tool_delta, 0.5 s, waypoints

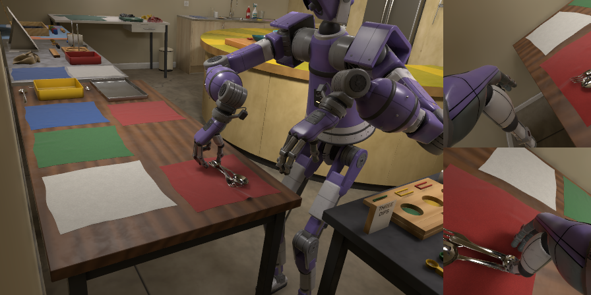R 10 506 1006, 23 97 8, -92 24 -30, 28, tips 15 25 124, 24 68 125, 7 68 125, -10 40 66. L 221 376 777, 0 100 0, 86 0 52, 96, tips 15 12 123, 21 -106 124, 4 -106 125, -13 -107 122. Base. Camera 1409, 3 41 91, 100 -8 0

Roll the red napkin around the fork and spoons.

R485477461489499491501t500499500i500500501m500500500r500500499 L500500500 B500500500
